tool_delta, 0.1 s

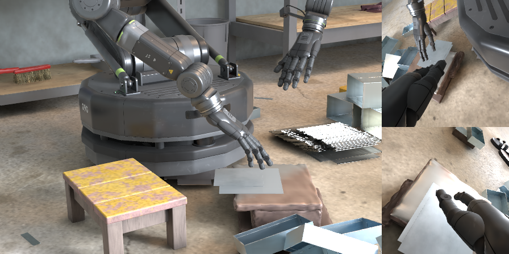R 79 531 1393, -14 99 1, 98 14 -11, 34, tips 66 94 81, 26 138 103, 5 149 107, -17 131 110, -38 102 101. L 299 396 1660, 8 99 12, 59 -14 80, 29, tips 55 -104 75, 26 -142 100, 4 -153 102, -18 -145 97, -39 -121 88. Camera 657, -1 30 95, 100 2 0

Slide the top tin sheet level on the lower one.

R500500500500500500496t495508493i500506494m500504495r500513489l499516489 L500500500500500500501i501497496m500501501r500500500l500498496
